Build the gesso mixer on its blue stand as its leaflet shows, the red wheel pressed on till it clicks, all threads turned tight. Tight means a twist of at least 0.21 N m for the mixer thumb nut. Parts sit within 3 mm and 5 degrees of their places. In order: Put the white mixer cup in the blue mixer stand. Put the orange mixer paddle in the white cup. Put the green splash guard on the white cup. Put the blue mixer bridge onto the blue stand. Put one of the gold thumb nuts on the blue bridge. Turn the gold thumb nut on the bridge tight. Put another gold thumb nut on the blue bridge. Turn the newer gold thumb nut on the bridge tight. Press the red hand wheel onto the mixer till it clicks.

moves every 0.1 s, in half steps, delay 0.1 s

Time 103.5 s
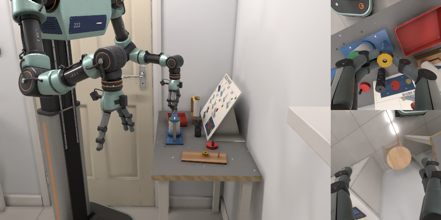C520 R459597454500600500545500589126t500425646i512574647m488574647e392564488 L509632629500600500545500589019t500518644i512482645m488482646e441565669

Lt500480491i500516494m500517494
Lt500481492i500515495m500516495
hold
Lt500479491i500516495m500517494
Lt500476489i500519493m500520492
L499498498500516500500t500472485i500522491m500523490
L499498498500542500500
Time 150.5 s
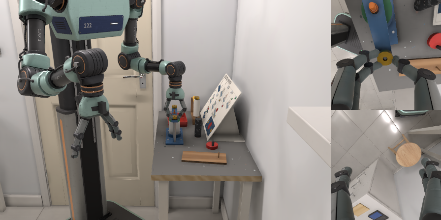C520 R448597441500600500563500577126t500425646i512574647m488574647e389564489 L508632587499600500596501473021t500521645i512479647m488486646e449572641

Lt500503500i500497500m500496500
Lt500503500i500497500m500496500
Lt500506500i500495500m500489500
Lm500488500
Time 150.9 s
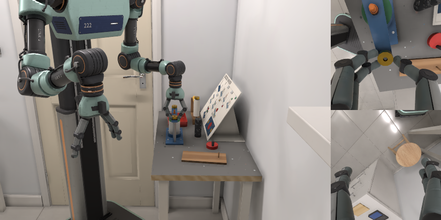C520 R448597442500600500563500577126t500425646i512574647m488574647e389564489 L508632588499600500596501472028t500524645i512476647m488481646e449572641

Lt500503500m500489500
Li500499500m500496501
Lm500501501
hold
Lm500502500
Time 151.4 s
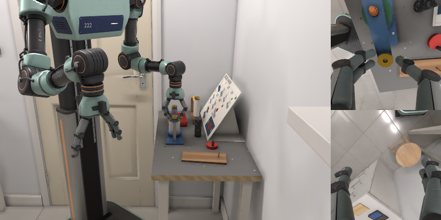C520 R448597442500600500563500577126t500425646i512574647m488574647e389564489 L508632588499600500596501473036t500527645i512474647m488473647e449572641

hold
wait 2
L503464500
L516432496t500505501i500495500m500495500
L551436488499496499500t500513501i500487500m500487500
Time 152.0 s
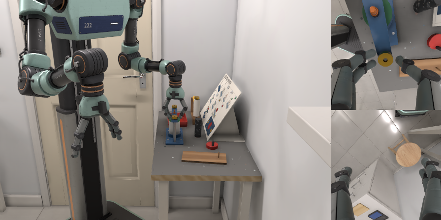C520 R448597442500600500563500577126t500425646i512574647m488574647e389564489 L509628588499600500596500473036t500527645i512474647m488474647e452572642

L586464481500494500500t500518501i500482500m500482500
L603502476500492500500t500515500i500485500
L601534477500490500500
L593558480500490500500
